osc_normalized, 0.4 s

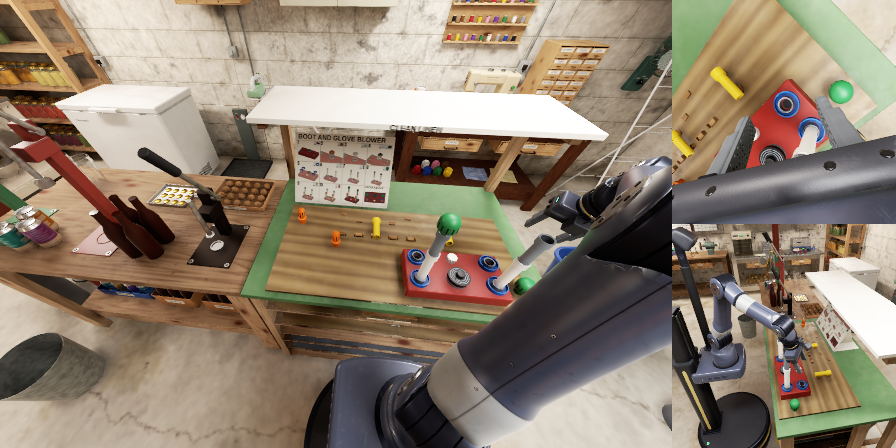R 466 -335 261, 35 0 -94, -47 -86 -18, 66. Base. Camera 20 161 703, 68 8 -73, 11 -99 0

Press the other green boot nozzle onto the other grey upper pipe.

[-0.206, -0.312, -0.569, -0.136, 0.058, 0.386, -0.20, 0.000, 0.000, 0.000]
